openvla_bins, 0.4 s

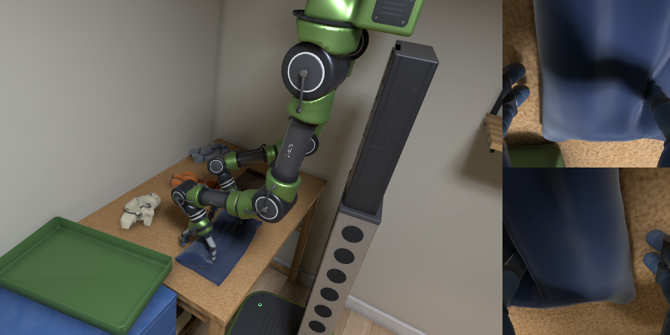R -100 201 1397, -13 84 53, -86 -36 36, 110, tips 0 -64 146, 12 63 147, -12 63 147. L -191 298 1220, -15 83 53, 86 37 -35, 110, tips 0 64 146, 12 -64 147, -12 -63 147. Base. Camera 939, 13 -84 -52

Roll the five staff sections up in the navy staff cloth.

124 126 130 128 128 128 202 128 129 127 128 128 127 128 128 127 123 126 130 128 128 128 174 128 121 128 128 133 128 128 133 128 128 128 128
